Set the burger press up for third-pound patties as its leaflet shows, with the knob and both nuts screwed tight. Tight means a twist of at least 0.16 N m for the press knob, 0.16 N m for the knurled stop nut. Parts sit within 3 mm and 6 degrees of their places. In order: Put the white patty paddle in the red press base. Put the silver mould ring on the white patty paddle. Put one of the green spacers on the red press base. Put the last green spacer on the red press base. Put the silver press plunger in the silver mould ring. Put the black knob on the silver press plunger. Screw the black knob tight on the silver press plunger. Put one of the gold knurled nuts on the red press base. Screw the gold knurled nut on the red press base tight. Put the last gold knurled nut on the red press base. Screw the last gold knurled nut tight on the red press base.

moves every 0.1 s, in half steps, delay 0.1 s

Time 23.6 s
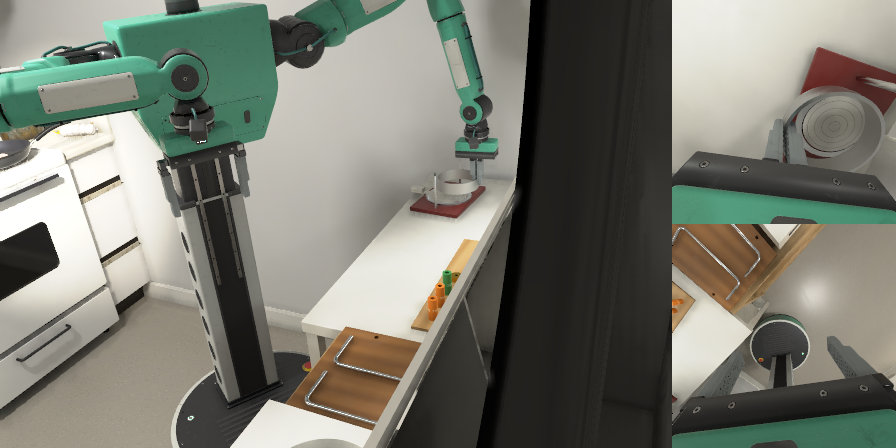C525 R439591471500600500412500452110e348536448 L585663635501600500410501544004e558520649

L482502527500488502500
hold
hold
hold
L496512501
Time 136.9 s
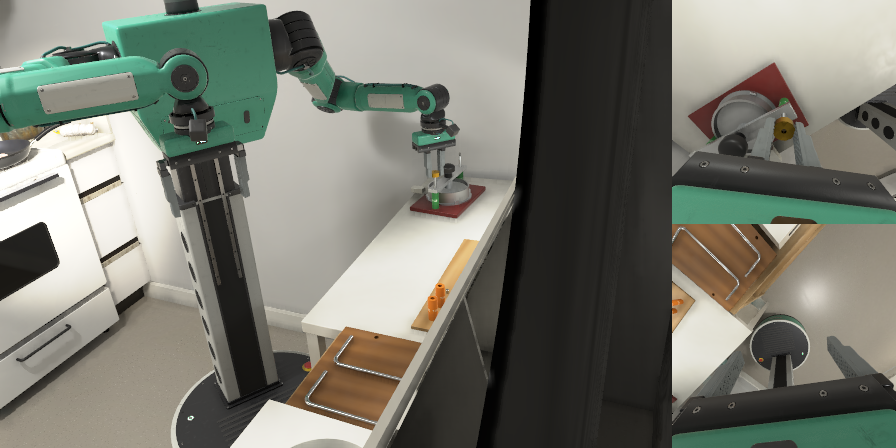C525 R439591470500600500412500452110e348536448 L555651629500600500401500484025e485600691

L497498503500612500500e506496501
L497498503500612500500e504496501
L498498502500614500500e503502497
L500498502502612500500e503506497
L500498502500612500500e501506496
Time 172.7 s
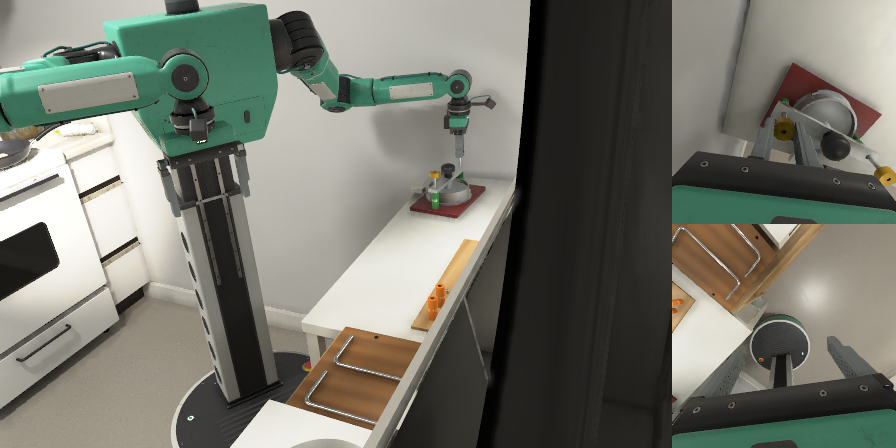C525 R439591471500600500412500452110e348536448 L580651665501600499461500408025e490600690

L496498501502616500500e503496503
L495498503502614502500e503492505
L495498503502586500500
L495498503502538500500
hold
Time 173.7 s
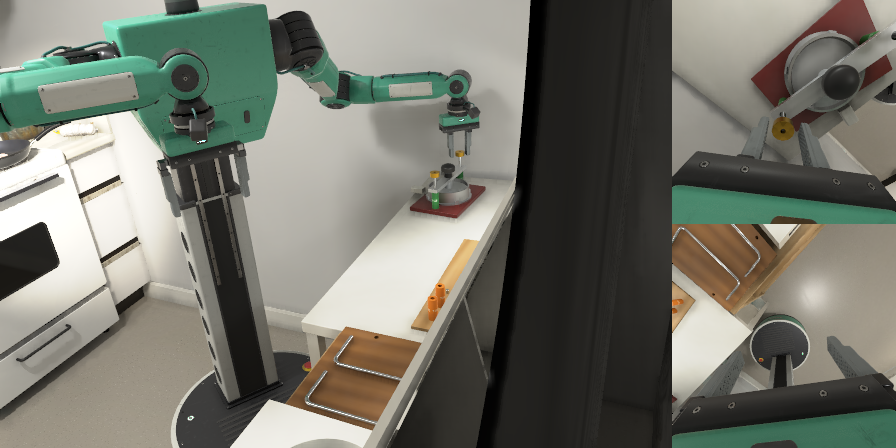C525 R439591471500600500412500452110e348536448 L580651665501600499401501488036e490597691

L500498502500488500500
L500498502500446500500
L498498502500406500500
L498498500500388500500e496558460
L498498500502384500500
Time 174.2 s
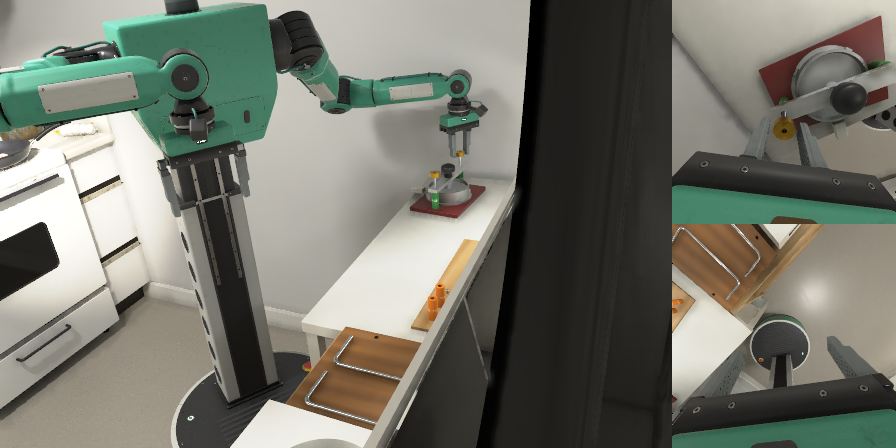C525 R439591471500600500412500452110e348536448 L580651665500600499412500452036e490602688

L498498500502384500500
L498498502500384498500e500534471
L496498501500384498500e499508494
L496496501500384500500e501494504
L498498502500386500500e503502497
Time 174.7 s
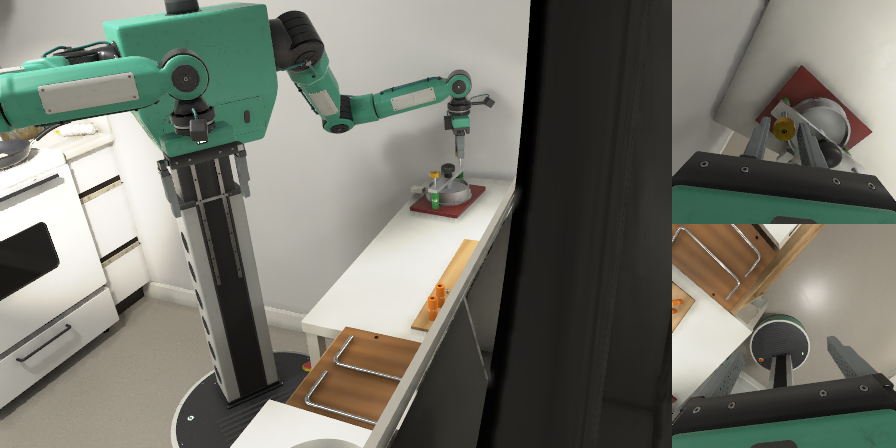C525 R439591470500600500412500452110e348536448 L580651665500600500503500400036e489613680

L498498500500386498500e501506494
L498498500500386498500e500500500
L498498502500386498500e501494504
L498498502500386500500e501494506
L498498502500384500500e502502498
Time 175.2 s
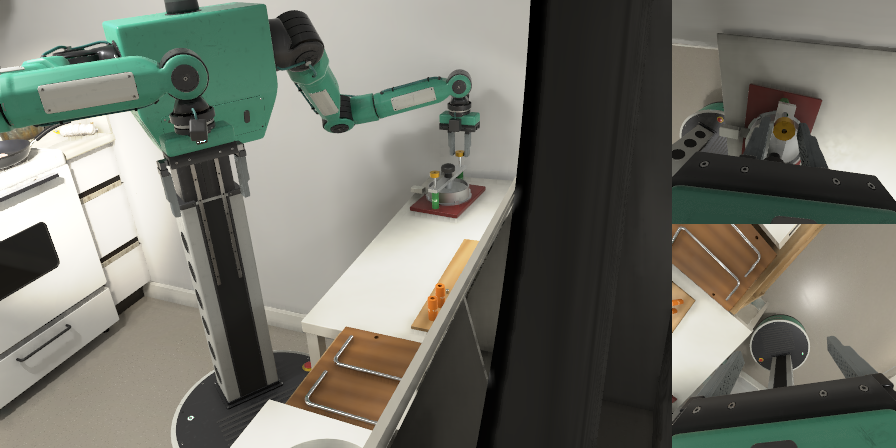C525 R439591470500600500412500452110e348536448 L580651665500600500590500456036e490613680

L498498500500384498500e501504496
L498498500500384498500e499504496
L498496502500386498500
L498496502500396498464e504540460
L496498499500438500500
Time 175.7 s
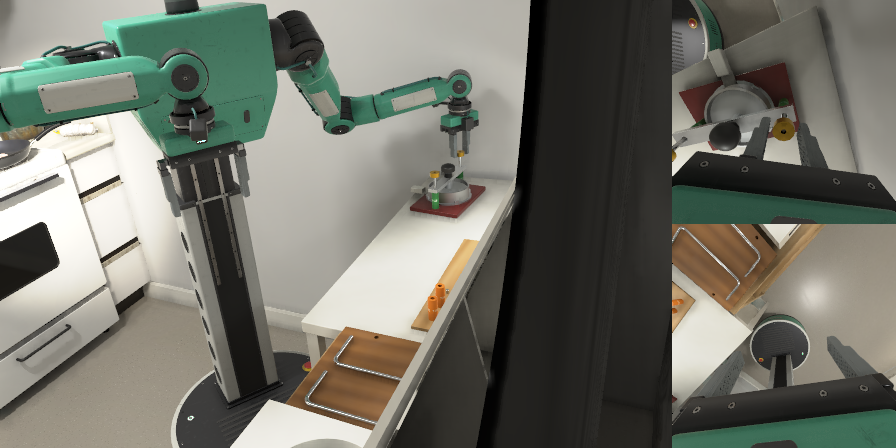C525 R439591471500600500412500452110e348536448 L580651665500600500580500560036e490615677

L496500499500480500500
hold
L498500502500512500500
L498500502500556500500
L498500502500596500500
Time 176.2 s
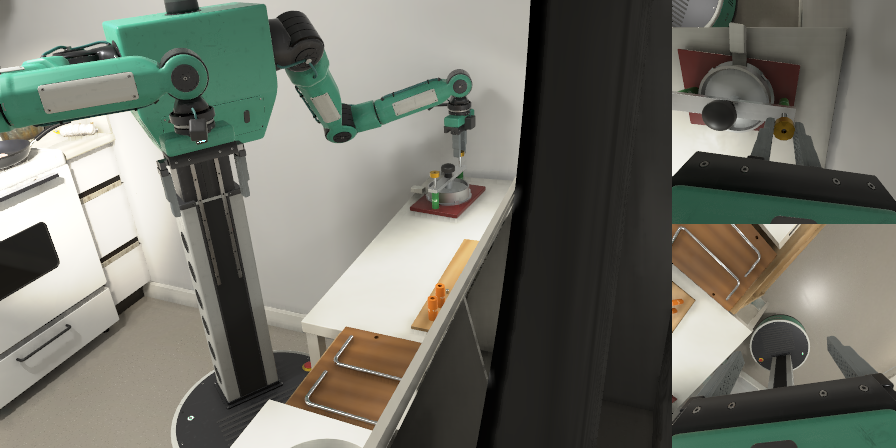C525 R439591471500600500412500452110e348536448 L580651665500600500563500578025e490618674

L498500502500612502500e499442553
L498500502500616502500
L496500501500618500500
L496500501500616502500
L496500501500616502500e506458528
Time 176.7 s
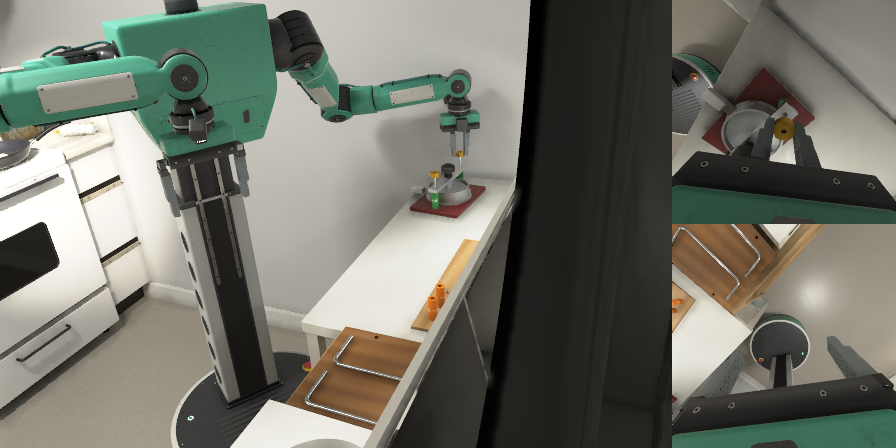C525 R439591471500600500412500452110e348536448 L580651665501600500599499489025e490605686

L496500501500618502500e505476515
L496500501502616502500e503496503
L496500501502616502500e501506496
L496500501502614502500e503494503
L496500501502616502500e503494503
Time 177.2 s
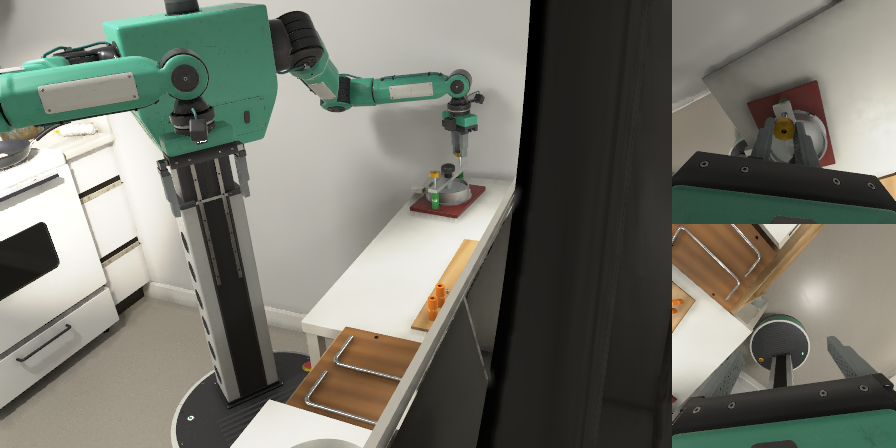C525 R439591471500600500412500452110e348536448 L580651665501600500536499407025e490600690

L496500501502616502500e502500498
L496500501502614502500e502498500
L496500501502616502500e502500498
L496500501502616502500e501506496
L496500501502616500500e502502498
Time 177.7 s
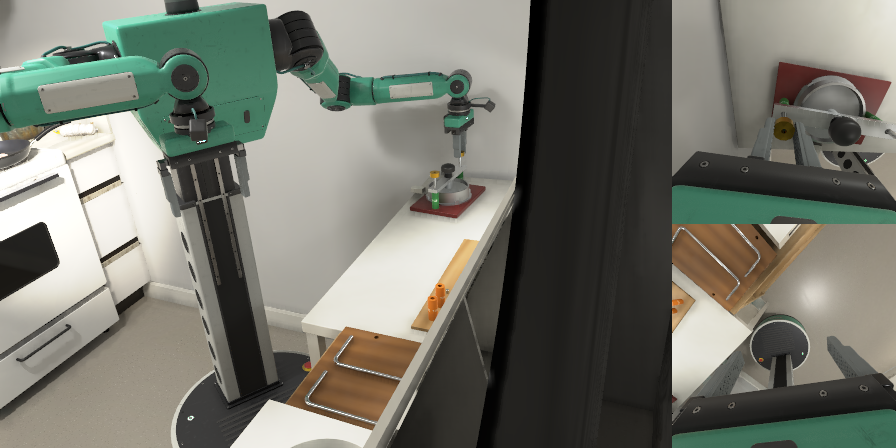C525 R439591471500600500412500452110e348536448 L580651665501600499434500425025e490599690

L496500501500604500500e500504498
L495500503500562500500
L495500503502520500500
hold
hold
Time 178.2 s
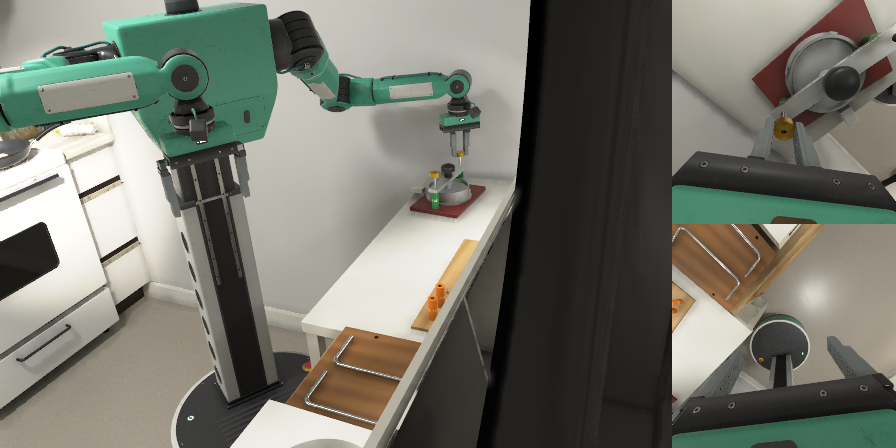C525 R439591470500600500412500452110e348536448 L580651665501600500401501487025e490599690

L498498502500500500500
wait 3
L498498502500500500515
L498498502500500500511
hold
hold
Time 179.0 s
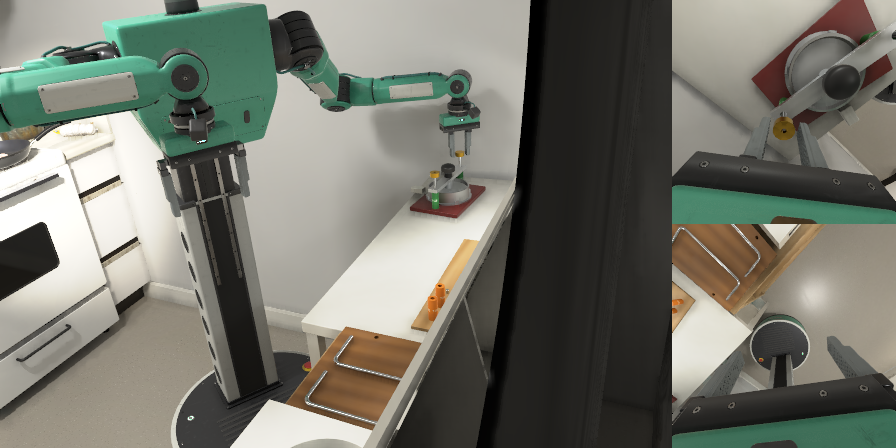C525 R439591471500600500412500452110e348536448 L580651665500600499401500488036e490599690

L498498500500494500500
L496498501500454500500
L496498501500410500500
L498498502500390500500
L498498502500386498500
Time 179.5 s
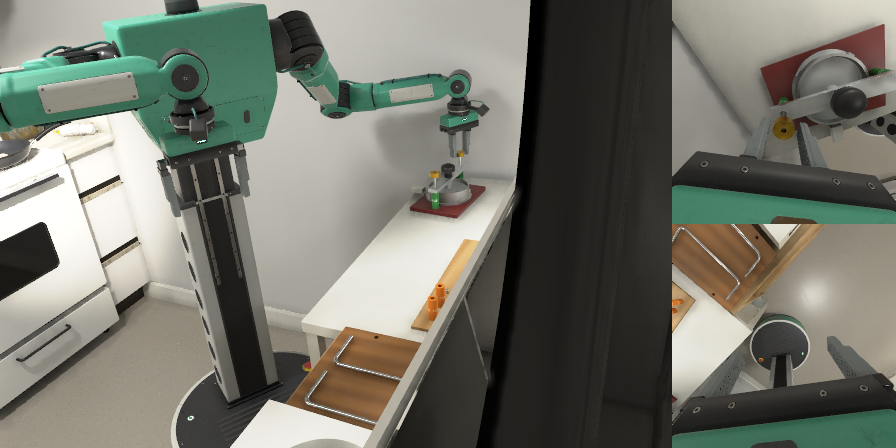C525 R439591471500600500412500452110e348536448 L580651665500600499416500446036e490604687

L498500500500384498500
L498498500500384500500e503528476
L498498502500386500500e505502497
L497498503500384500500e503494505
L496498501500386500500e502498500
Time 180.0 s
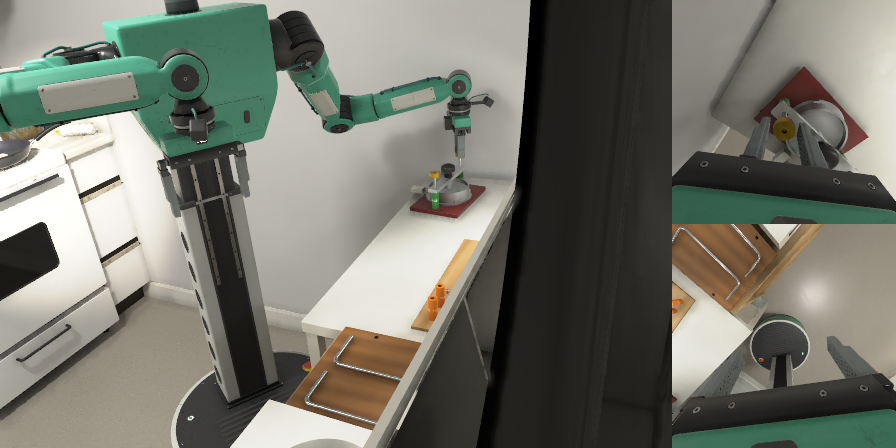C525 R439591470500600500412500452110e348536448 L580652665500600500510500400036e489613680

L496498499500386500500e502500500
L498498500500384498500e502498500
L498498500500386498500e503502497
L498498500500384500500e503504497
L498498502500386500500e502500500
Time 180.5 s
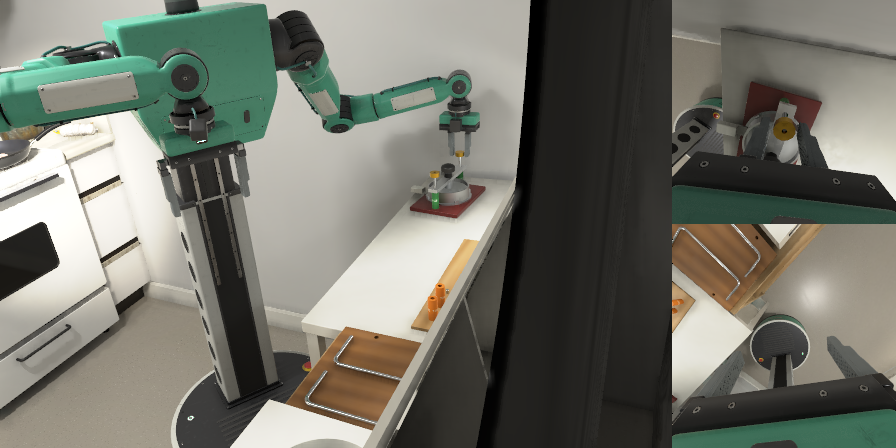C525 R439591470500600500412500452110e348536448 L580652665500600500593500462036e490613680

L498496502500386498500e499494504
L498498502500386498500e499494504
L498498502500384498500e501508494
L498498500500390498464
L498498500500428500500e502528474
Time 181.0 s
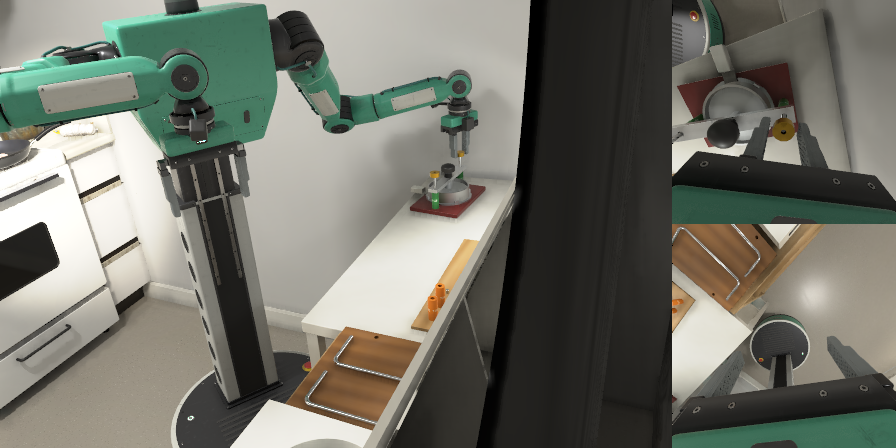C525 R439591471500600500412500452110e348536448 L580652665500600500583500556036e490613679

L498498500500474500500
hold
L498498502500506500500
L498498502500544500500
L498498502500588500500
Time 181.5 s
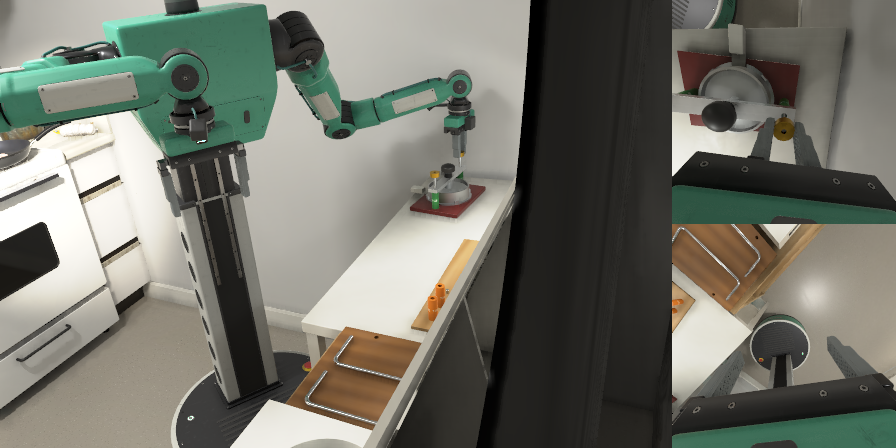C525 R439591471500600500412500452110e348536448 L580652665500600500565500576025e490617676

L498498502500612500500e500442549
L498498502500616500500
L496498501500616502500
L496498501500616502500
L496498501500614502500e504470519
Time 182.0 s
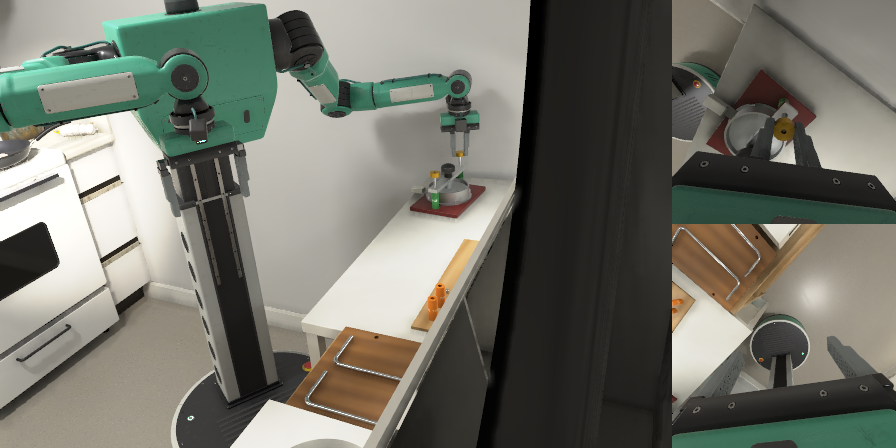C525 R439591471500600500412500452110e348536448 L580652665500600500598500481025e490603687

L496498501500614502500e503492505
L496498501500614502500e503496503
L496498501502616502500e502500500
L496498501502616502500e503506497
L496498501502614502500e502500498
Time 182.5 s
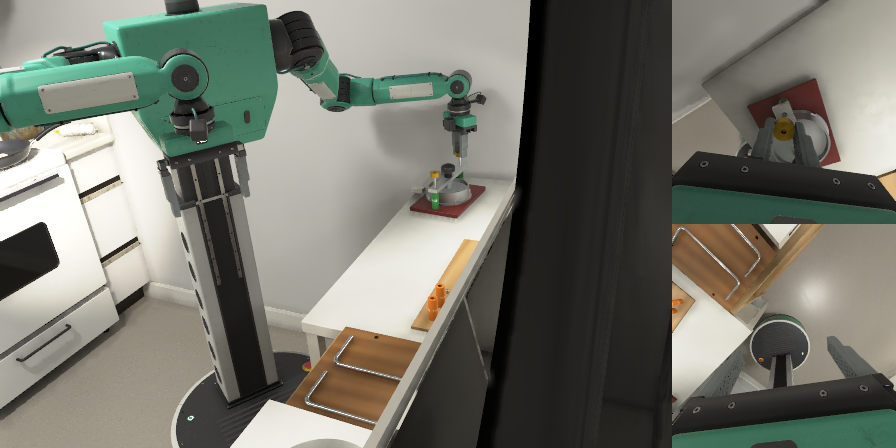C525 R439591471500600500412500452110e348536448 L580652665501600500529499404025e490599690

L496498501502614502500e502496500
L495498503502616502500e503494503
L495498503502616502500e503494505
L495498503502614500500e502500500
L495498503502614500500e501504496
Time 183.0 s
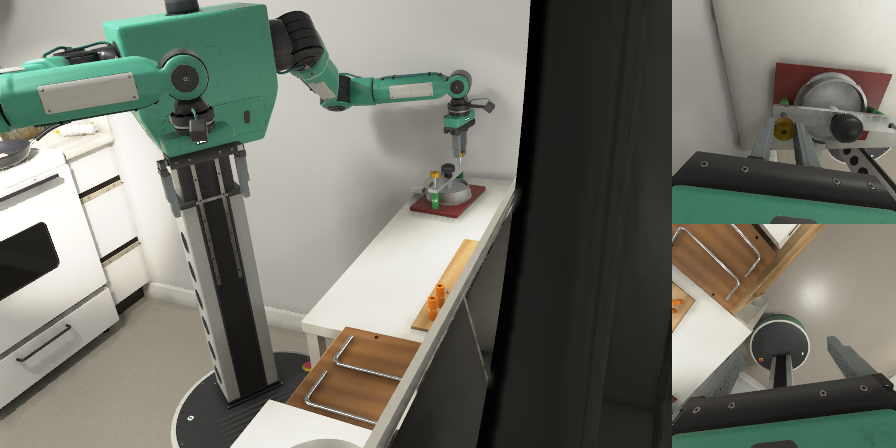C525 R439591470500600500412500452110e348536448 L580652665501600499437500423025e490599690

L495498503502610500500e504494501
L495498503502572500500
L495498503502526500500
hold
hold
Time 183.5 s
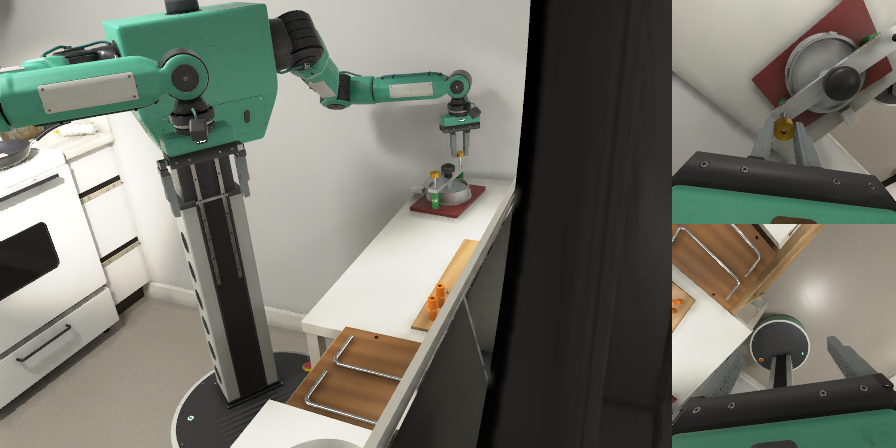C525 R439591471500600500412500452110e348536448 L580652665501600499401500487025e490598691

L498498502500500500500
hold
hold
hold
L498498502500500500500
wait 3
L498498502500500500514
L498498502500500500511
hold
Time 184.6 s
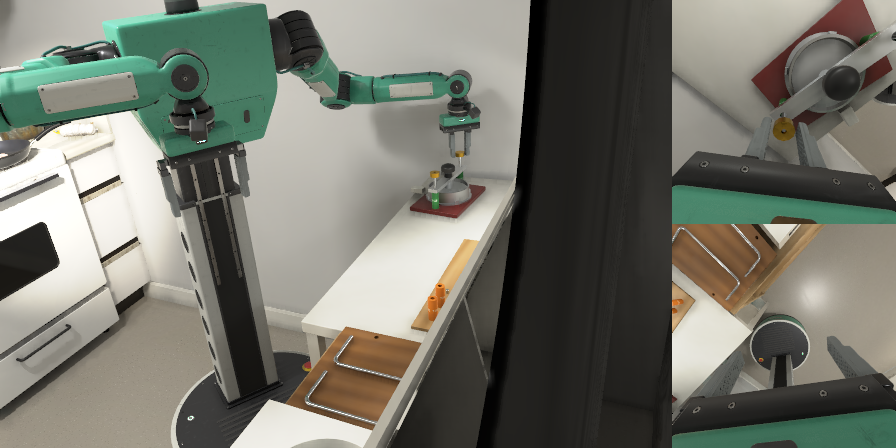C525 R439591471500600500412500452110e348536448 L580652665500600499401500488039e490598691

hold
L498498500500492500500
L496498501502456500500
L495498503502416500500
L498498502500400498500
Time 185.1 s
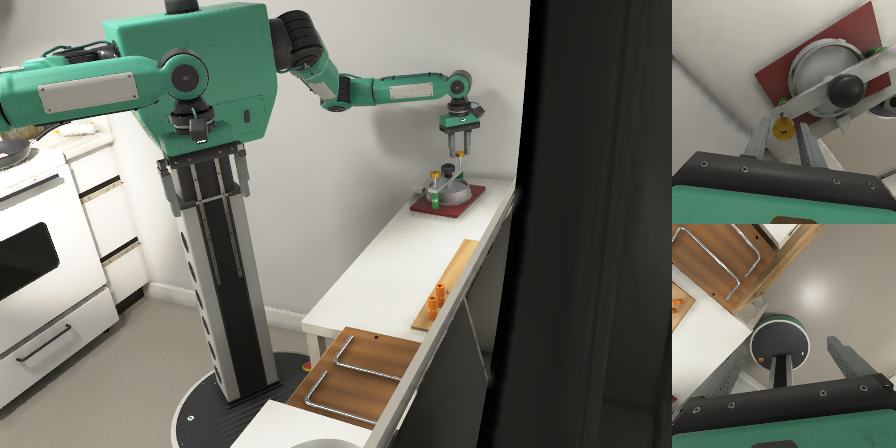C525 R439591471500600500412500452110e348536448 L580652665500600500406500465036e490599690

L498498500500396498500
L498498502500396500500
L498498502500398500500
L498498502500396500500e503526476
L498498500502402500464e502498500
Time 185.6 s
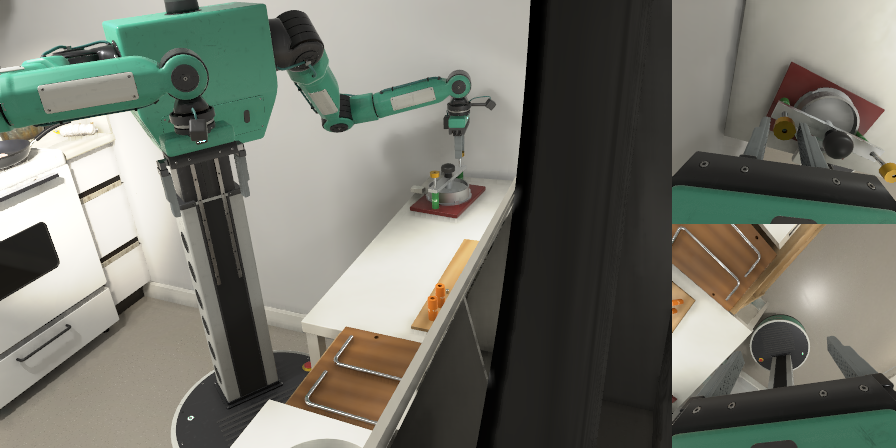C525 R439591470500600500412500452110e348536448 L580652665500600499476500403036e489612680

L498498502502440500500e502490509
L496498501500480500500
hold
L496498501500506500500
L496498501500534500500
